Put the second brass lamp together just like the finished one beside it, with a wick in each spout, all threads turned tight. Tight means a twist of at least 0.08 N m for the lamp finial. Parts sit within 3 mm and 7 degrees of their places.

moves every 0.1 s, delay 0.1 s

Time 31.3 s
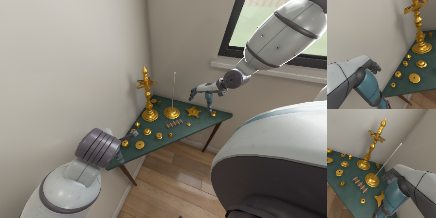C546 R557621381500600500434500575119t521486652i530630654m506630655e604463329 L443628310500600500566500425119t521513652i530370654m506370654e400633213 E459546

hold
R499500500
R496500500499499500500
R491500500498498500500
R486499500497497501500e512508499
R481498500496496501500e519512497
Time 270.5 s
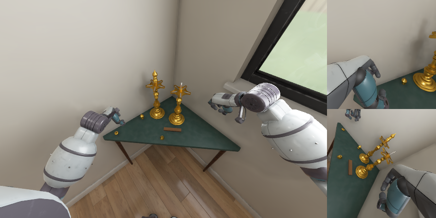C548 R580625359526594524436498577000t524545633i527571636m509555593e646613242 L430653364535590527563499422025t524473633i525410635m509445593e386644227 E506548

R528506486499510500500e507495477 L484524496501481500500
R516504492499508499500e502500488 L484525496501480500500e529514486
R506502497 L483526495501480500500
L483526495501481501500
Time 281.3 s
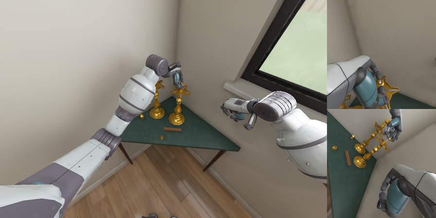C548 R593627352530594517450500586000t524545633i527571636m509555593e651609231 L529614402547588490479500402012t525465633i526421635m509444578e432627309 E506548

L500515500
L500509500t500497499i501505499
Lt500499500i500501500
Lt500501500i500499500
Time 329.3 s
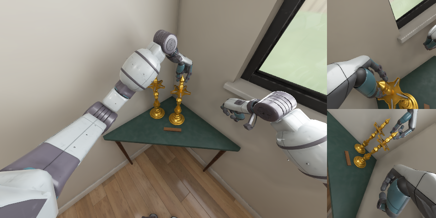C548 R593627352530594517450500586000t524545633i527571636m509555593e651609231 L528601402500600500420500440004t504460654i542427655m509445587e429602329 E506548

Lt501505500i499494500
Lt510509500i490491500
Lt518511500i482490500
Lt520508499i482493500
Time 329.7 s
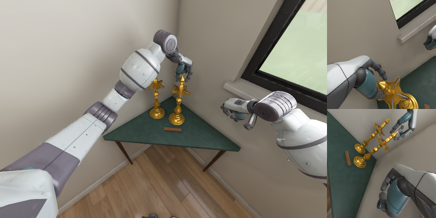C548 R593627352530594517450500586000t524545633i527571636m509555593e650609231 L528601403500600500420500440013t508466654i538420655m509445587e429602328 E506548

Lt513502499i488499500
Lt507493499i496507499
Lt502487498i500513498
Lt498487498i502513498
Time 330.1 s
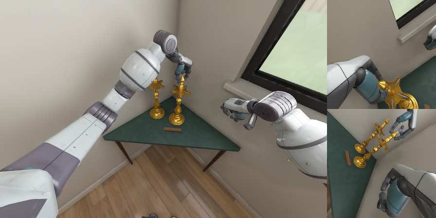C548 R593627352530594517450500586000t524545633i527571636m509555593e651609231 L528601403500600500420500440017t524469653i523418655m509445587e429603328 E506548

hold
Lt496488498i503512497
Lt495487498i505512497
Lt494486498i507513497
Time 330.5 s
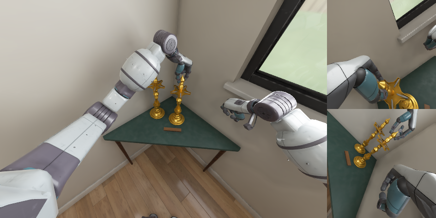C548 R593627352530594517450500586000t524545633i527571636m509555593e651609231 L528601403500600500420500440015t521468654i524419655m509445587e429603329 E506548

Lt494485498i507514497
Lt495483498i506515497
L500501501t496483498i504515496
Lt499483498i502515496
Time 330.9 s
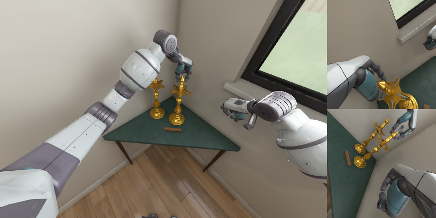C548 R593627352530594517450500586000t524545633i527571636m509555593e651609231 L528601403500600500420500440010t510464654i536423656m509445587e429602329 E506548

Lt495495500i504504500
Lt496498500i504501500
Lt495501500i504498500
Lt499503500i501496500
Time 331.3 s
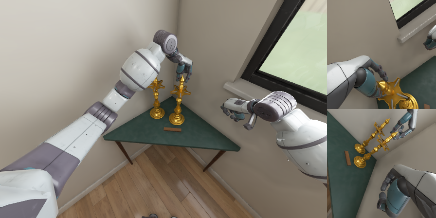C548 R593627352530594517450500586000t524545633i527571636m509555593e651609231 L528601403500600500420500440004t502460654i543427655m509445587e429602329 E506548

Lt506508500i494491500
Lt516510500i485489500
Lt521509500i481491500
Lt516504499i485497500
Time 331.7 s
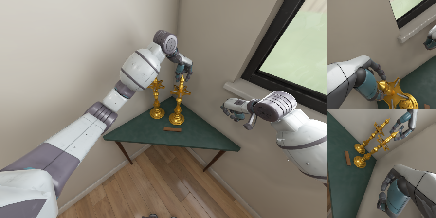C548 R593627352530594517450500586000t524545633i527571636m509555593e651609231 L528601403500600500420500440017t512468654i534417655m509445587e429602329 E506548

Lt509497499i493505499
Lt503490498i499512498
Lt501486498i501514498
Lt498488498i502512498
